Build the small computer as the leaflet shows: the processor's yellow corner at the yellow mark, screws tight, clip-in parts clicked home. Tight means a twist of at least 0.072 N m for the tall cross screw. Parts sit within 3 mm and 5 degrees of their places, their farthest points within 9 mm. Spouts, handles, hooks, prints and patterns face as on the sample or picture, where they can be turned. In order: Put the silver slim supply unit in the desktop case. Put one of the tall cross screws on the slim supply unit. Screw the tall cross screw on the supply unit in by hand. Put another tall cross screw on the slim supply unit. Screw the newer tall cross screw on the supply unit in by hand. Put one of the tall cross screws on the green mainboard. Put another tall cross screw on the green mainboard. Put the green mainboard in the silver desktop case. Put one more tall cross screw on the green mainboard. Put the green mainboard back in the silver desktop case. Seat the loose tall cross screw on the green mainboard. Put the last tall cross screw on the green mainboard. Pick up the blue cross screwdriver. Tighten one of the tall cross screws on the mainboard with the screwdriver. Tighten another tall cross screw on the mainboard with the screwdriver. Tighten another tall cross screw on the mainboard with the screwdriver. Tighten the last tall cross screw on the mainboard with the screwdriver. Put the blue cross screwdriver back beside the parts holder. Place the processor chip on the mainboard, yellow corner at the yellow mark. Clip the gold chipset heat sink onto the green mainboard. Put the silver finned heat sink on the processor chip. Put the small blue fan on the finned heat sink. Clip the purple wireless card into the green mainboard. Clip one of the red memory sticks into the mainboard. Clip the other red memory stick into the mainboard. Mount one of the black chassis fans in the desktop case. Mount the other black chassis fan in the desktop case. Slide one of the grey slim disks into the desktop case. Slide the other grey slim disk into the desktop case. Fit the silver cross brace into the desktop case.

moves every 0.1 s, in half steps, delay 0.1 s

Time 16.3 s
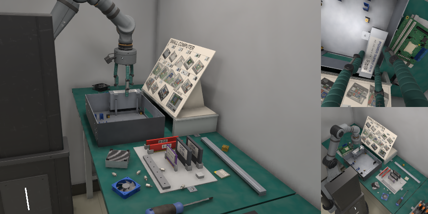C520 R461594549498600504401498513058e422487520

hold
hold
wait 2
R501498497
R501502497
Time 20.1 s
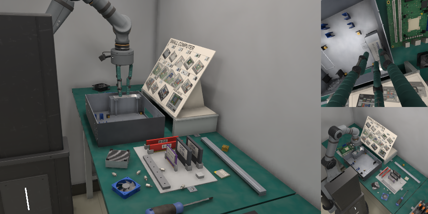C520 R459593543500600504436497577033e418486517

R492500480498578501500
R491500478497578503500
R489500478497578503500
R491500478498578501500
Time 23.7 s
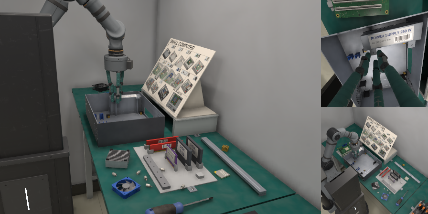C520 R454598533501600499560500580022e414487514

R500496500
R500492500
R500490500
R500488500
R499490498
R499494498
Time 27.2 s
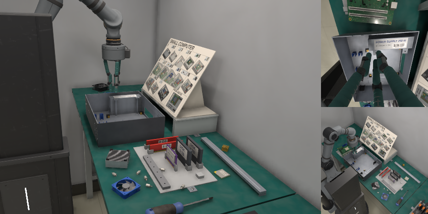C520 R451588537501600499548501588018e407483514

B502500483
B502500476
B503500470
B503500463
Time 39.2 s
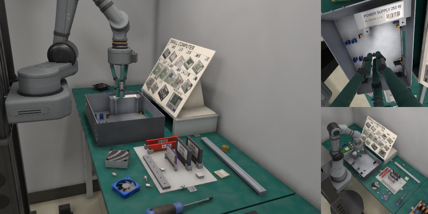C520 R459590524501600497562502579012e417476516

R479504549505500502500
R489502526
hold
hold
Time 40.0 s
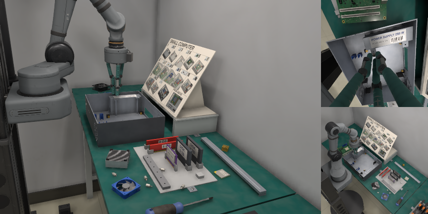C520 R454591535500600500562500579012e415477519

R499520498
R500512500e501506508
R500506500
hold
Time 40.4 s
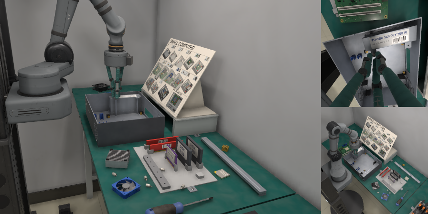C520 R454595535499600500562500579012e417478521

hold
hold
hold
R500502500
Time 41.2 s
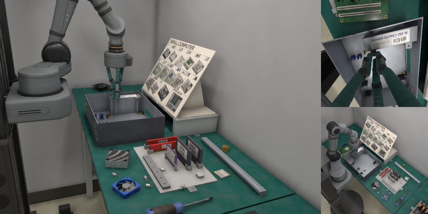C520 R453595535500600500562500579012e417478521

R500502500
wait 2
R501502497
hold
R502502495
hold
R503502492
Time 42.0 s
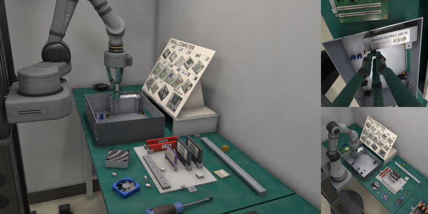C520 R453595535500600501561500579012e417478521

hold
R503502492499500498500
R502502495
R501502497
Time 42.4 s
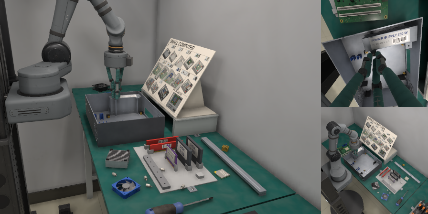C520 R453595535500600501562499579012e417478521

hold
R500504500
hold
hold
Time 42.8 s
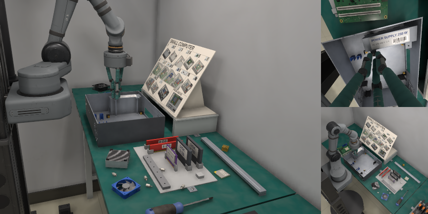C520 R453595535500600501562499579012e417478521

R501500497
R501496497
hold
hold
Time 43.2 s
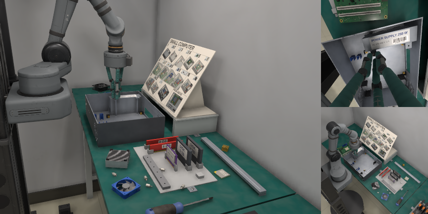C520 R453595535500600501562499579012e417478521

R499500498
hold
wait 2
R500500500500500500503
hold
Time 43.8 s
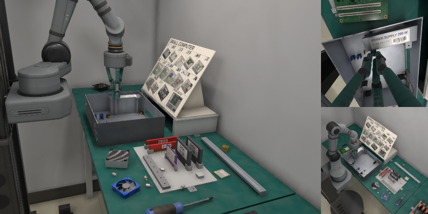C520 R453595535500600501562499579012e417478521

hold
R499500503
R498500505
R499502507
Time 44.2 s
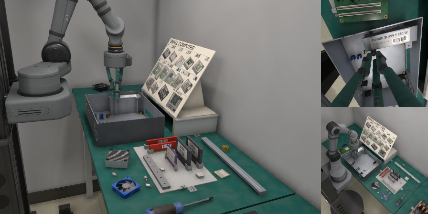C520 R453595535500600501562499579015e417478521

R499504507
R500504504
R499502503
hold
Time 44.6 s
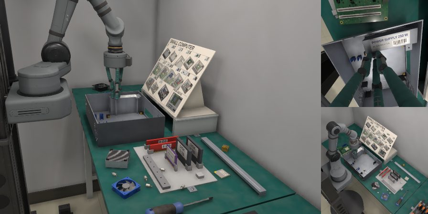C520 R453596536500600501562499579015e417478521

hold
R500500500501544502492
R500500500501588502500
R500500500501606502500
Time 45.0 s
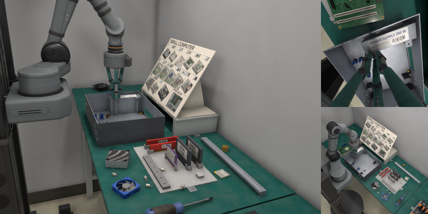C520 R453596536500600501577500564013e417478522

R500500500500608500500
R502500499498608501500
R501500497498608501500
R501500497501608502500
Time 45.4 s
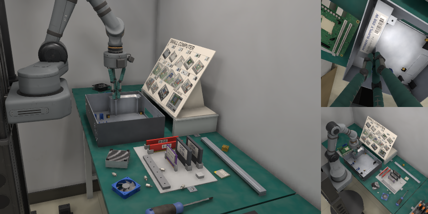C520 R453596537500600500599500490008e416479522

R501500497501608502500
R501500497500608500500
R501500497498602501500
R501500497500564500500
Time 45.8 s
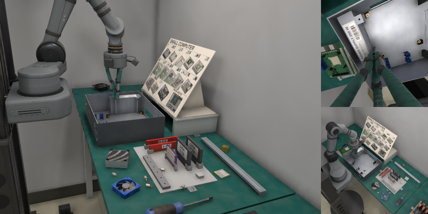C520 R453596537500600501563501422008e416479522

R501500497500524500500
hold
hold
R501500497500450500505
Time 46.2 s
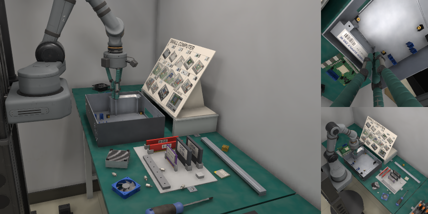C520 R453596537500600501546501411008e415479522

R502500499499402498500
R500500500499382498500
R498500501499380498500
R500500500499382498500
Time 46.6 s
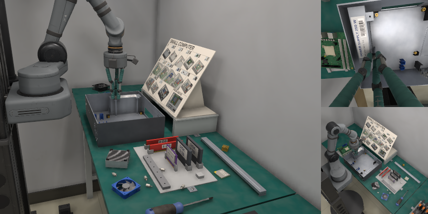C520 R453596536500600501591500459013e416479522

R500500500500382500500
R500500500500382500500e503504501
R500500500499382498500
R498500501499382498500
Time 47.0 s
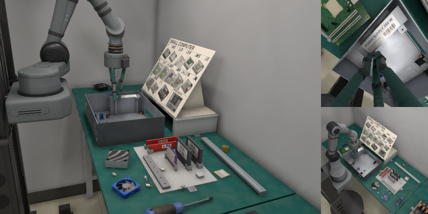C520 R453596536500600501590500544013e417478522

R500500500499382498500
R502502499500382500500
R500500500500382500500e503500501
R500500500500382500500
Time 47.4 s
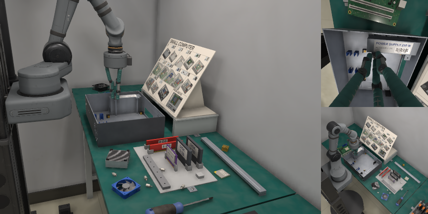C520 R453596536500600500524500597013e417478521

R498500501499382498500e498502501
R500500500499382498500
R500500500500382500500e496502501
R500500500500382500500
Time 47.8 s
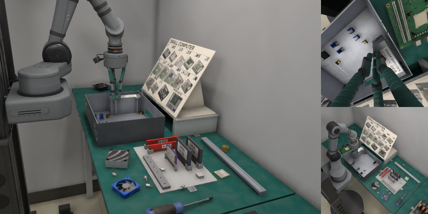C520 R453596536500600500441500581013e417478522

R500500500499382498500
R502500499499382498500e500500500
R502500499500382500500
R498500501500382500500
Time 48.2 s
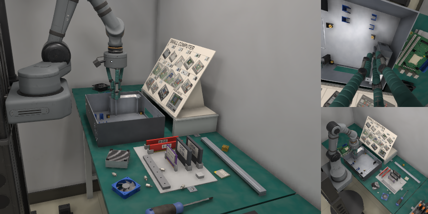C520 R453596536500600501400500507013e417478522

R500500500499382498500e498502501
R502500499499382498500
R498500501499382498500e496502501
R500500500499382498500
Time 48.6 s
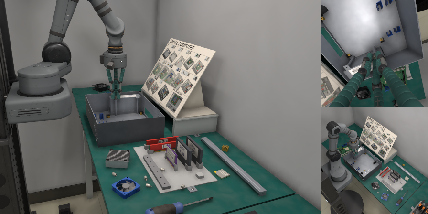C520 R453596536500600501430500428013e417478522

R500500500500390500500
R500500500500430500500
R500500500500474500500
hold
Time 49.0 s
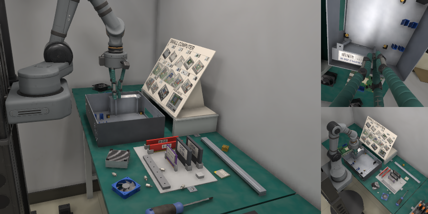C520 R453596536500600501487501401013e418478521

hold
R500500500500548500494
R502500499500596500500
R500500500501618502500
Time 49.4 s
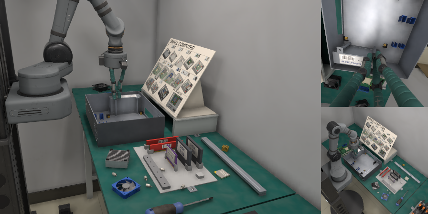C520 R453596536500600501465501406012e417478521

R500500500501618502500
R500500500501618502500
R500500500500618500500
R502500499501618502497
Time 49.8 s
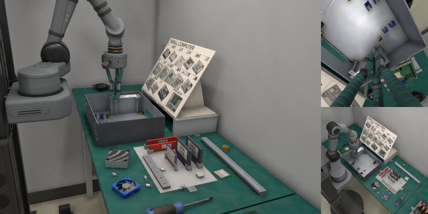C520 R453596537500600501406500467008e417478522

R502500499501618502500e493508503
R502500499501618502500
R500500500500618500500
R502500499500618500500
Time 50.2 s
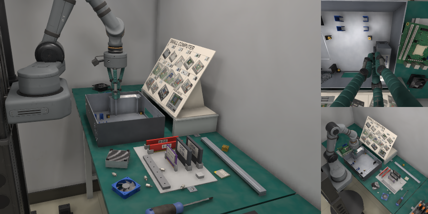C520 R453596537500600501414500551008e416480522

R502500499501618502500
R501500497501618502500
R501500497501618502500
R499500498500618500500
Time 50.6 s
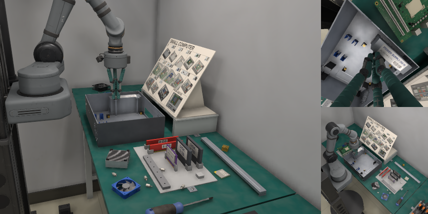C520 R453596537500600501483499599008e415480522

R499500498500618500500
R499502498501618502500
R501502497501618502500
R499502498499618503500
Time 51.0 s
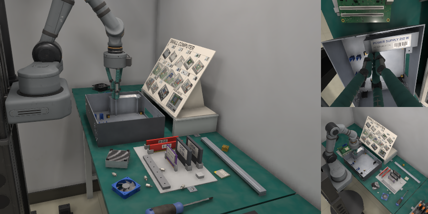C520 R453596537500600501565499576008e415480522

R499502498499618503500
R499502498501618502500e496508500
R499502498500618500500
R499502498498618501500
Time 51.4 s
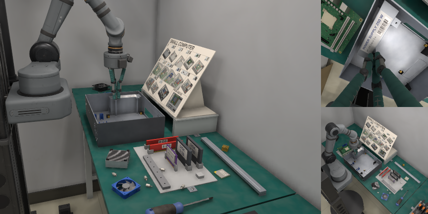C520 R453596537500600501600500500008e414481522

R501502497499618503500
R501502497501618502500
R499502498501610502500
R499502498501570502500
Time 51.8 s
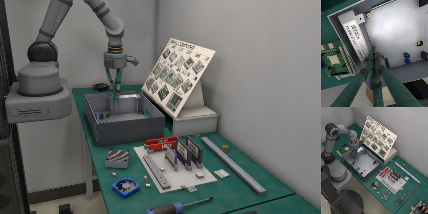C520 R453596537500600501565500424008e414481522

hold
hold
hold
R500502500500452500505
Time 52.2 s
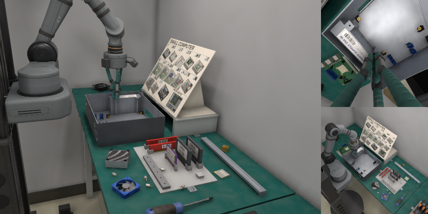C520 R453596537500600501547501412008e414481522

R500502500499404498500
R500500500499382498500
R500498500499382498500e498502501
R500500500499382498500
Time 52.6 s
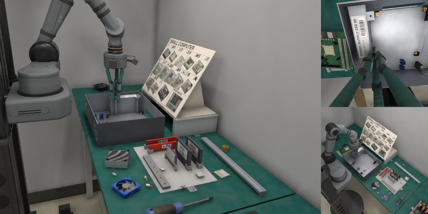C520 R453596537500600501592500460013e414481522

R500500500499382498500
R500500500500382500500
R501500502500384500500
R500500500500384500500
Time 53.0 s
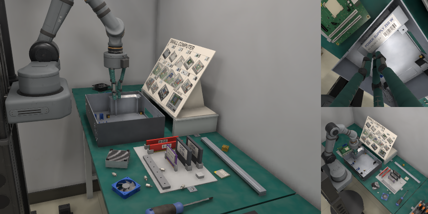C520 R453596537500600500590500544013e414481522

R500500500499382498500
R500500500501382497500
R500500500500384500500
R500500500500384500500e502500499
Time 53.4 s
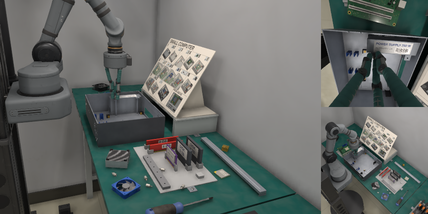C520 R453596537500600501525499597013e415480522

R500500500500384500500
R500498500499382498500
R500498500499382498500
R500500500500382500500
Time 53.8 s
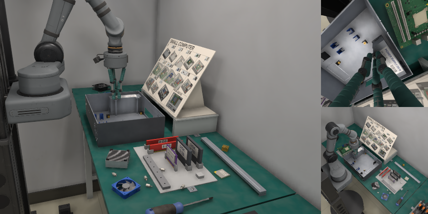C520 R453596537501600500442500582013e415480522

R500500500500384500500
R500500500500384500500
R500500500499382498500e500502500
R500500500499382498500
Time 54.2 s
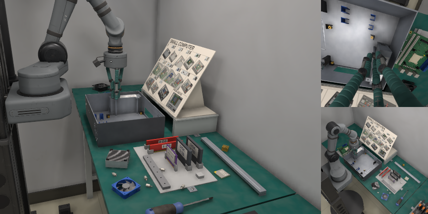C520 R453596536500600501400500509013e416479522

R498500501500384500500
R502500499500384500500
R502500499499382498500
R500500500499382498500
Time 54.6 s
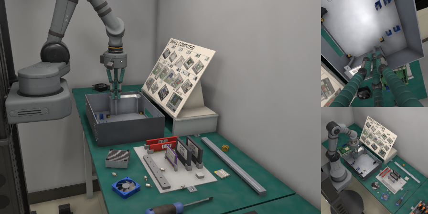C520 R453596536500600501428500430013e417479522

R498500501499392498500
R501500502500432500500
R500500500500474500500
hold
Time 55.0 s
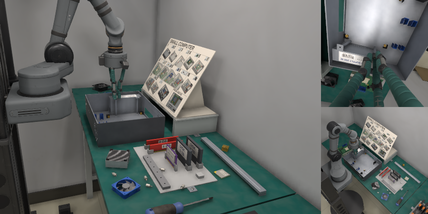C520 R453596537500600500483500401013e418478521

hold
R500500500501550502494
R500500500501598502500
R500500500501616502500e491506506
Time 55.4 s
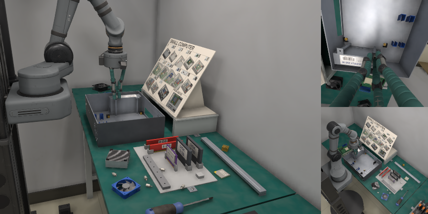C520 R453596537500600501461501408012e418478521

R500500500500616500500
R500500500500616500500
R500500500501616502500
R500500500501618502500
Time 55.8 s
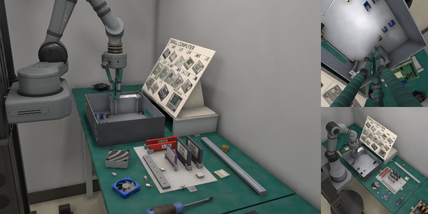C520 R453596537500600501405500469008e416479522

R500500500501618502500
R500500500501616502500
R500500500501616502500
R500500500501616502500
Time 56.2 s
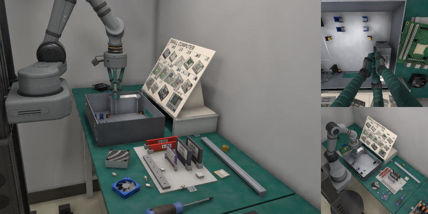C520 R453596537500600501415500552008e416479522

R500500500501618502500
R500500500501618502500
R500500500500616500500
R500500500500616500500e492508501
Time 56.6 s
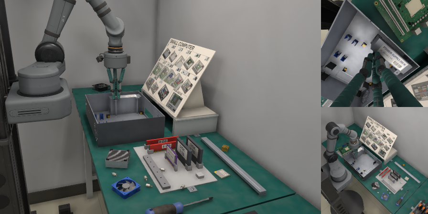C520 R453596537500600501485499599008e415480522

R500502500501616502500
R500502500501616502500
R500502500501618502500
R500502500500618500500
